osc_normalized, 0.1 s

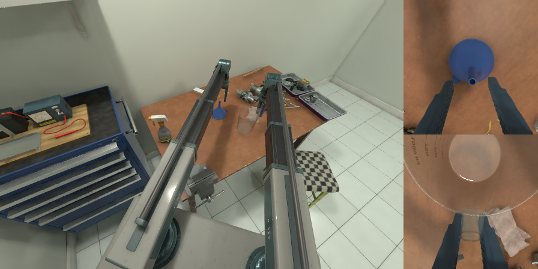R 836 -123 883, 1 0 -100, 72 70 1, 22. L 905 139 883, 0 0 -100, 0 100 0, 50. Camera 36 21 1579, 60 17 -78, 28 -96 0

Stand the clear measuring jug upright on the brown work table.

[0.001, -0.003, -0.067, 0.000, 0.000, 0.000, 1.00, 0.002, 0.005, -0.067, 0.000, 0.000, 0.000, -0.25]
